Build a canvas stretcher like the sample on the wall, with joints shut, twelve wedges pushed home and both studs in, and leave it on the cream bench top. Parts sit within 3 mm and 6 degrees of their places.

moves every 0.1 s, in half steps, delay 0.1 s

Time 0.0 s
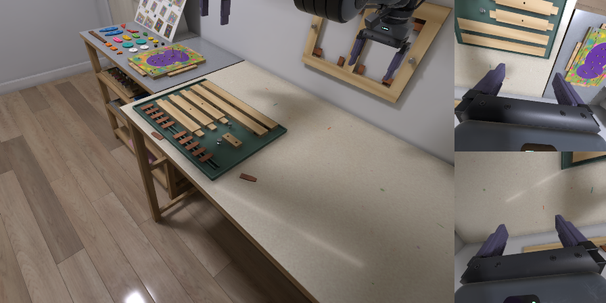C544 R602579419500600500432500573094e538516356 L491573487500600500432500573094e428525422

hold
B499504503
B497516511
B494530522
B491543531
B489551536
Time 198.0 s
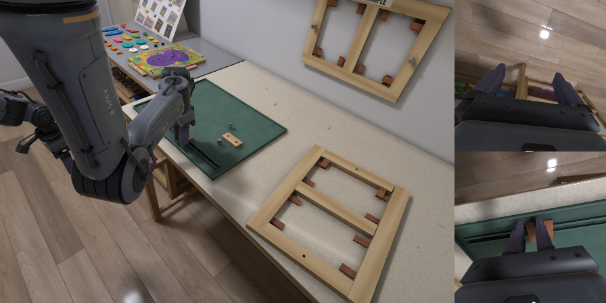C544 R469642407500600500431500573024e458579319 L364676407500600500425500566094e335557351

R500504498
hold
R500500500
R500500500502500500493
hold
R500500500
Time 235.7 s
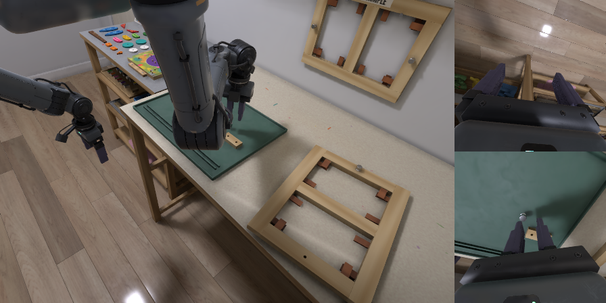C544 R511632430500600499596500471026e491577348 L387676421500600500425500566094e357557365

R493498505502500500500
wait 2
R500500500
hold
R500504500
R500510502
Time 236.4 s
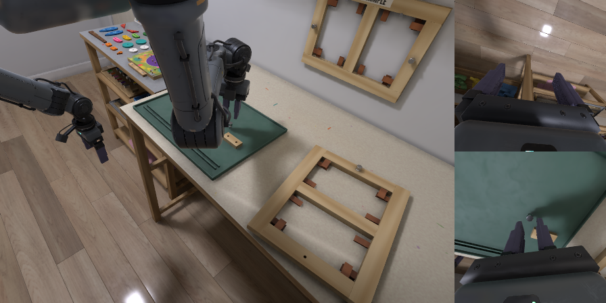C544 R509632431500600500596500471026e490577349 L387676421500600500425500566094e357557365

R500522502
R498534500
R498538500
R500536500
R502526500
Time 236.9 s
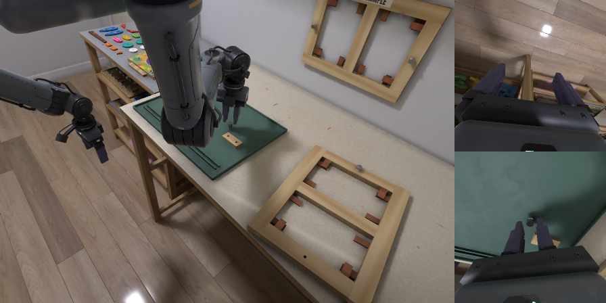C544 R509639432500600500596500471026e484577351 L387676421500600500425500566094e357557365

R500514500
hold
hold
R500500500500500500482
hold
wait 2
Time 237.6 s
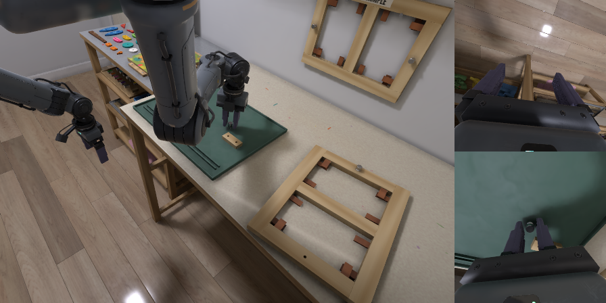C544 R510642432500600500596500471026e481577352 L387676421500600500425500566094e357557365

hold
hold
hold
hold
R500490500500500500494
R502478498
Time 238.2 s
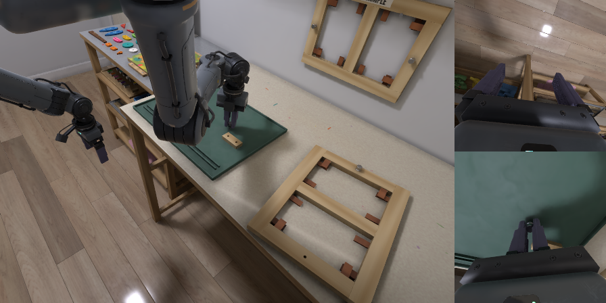C544 R509642431500600500596500471014e481577352 L387676421500600500425500566094e357557365

R505462491
R509452479500502500500
R518462451500506500500
R527482426498510502500
R533496409498512502500
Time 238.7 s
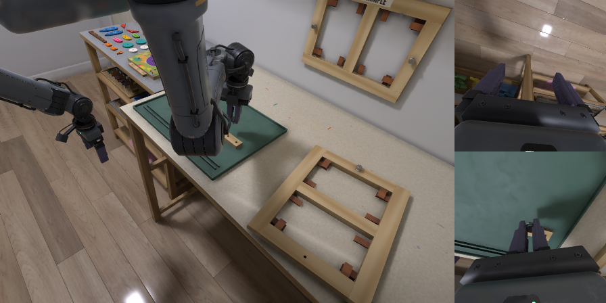C544 R512632424501600501595500468014e490578344 L387676422500600500425500566094e357557365

R536500403500512500500
R536500401500512500500
R538500399498514500500
R538502401498514500500e471494429
R538502401500512500500e458494437
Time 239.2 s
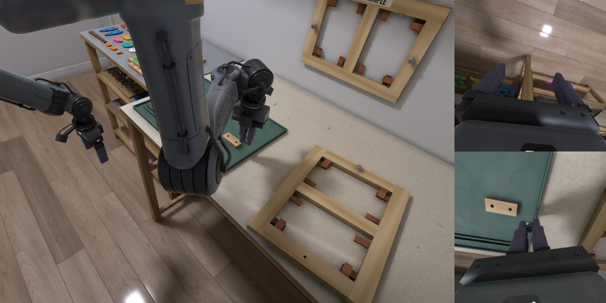C544 R522632396500600500590501457014e489578323 L387676421500600500425500566094e357557365

R536502401500512500500e457492449
R536500401500514498500e455490459
R538500403500514498500e452490472
R538502401498512500500e450494486
R536502403498512500500e451496498
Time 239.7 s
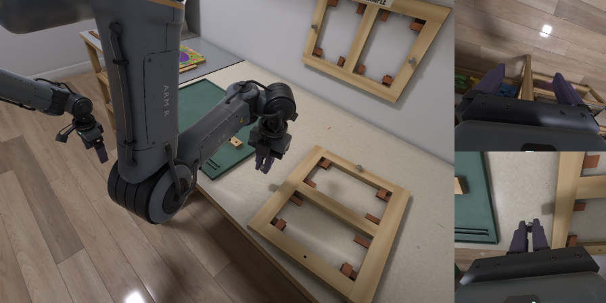C544 R533632369500600501584501446014e476576310 L387677421500600500425500566094e357557365

R536500403500512500500e457496509
R538500401500514500500
R538500403498514498500
R538502403498512498500
R538502401500512500500
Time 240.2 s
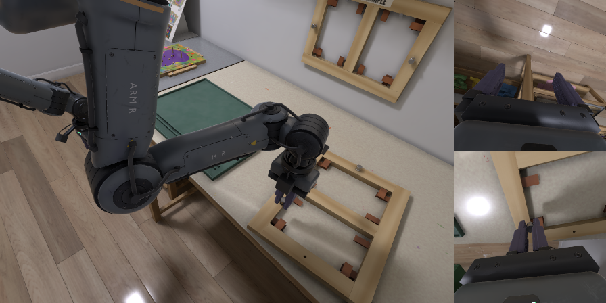C544 R543632341500600501577500436014e465575314 L387676421500600500425500566094e357557365

R536502403500512500500
R535502409500512500500
R529508428498510500500
R522516449498508500500
R511522472
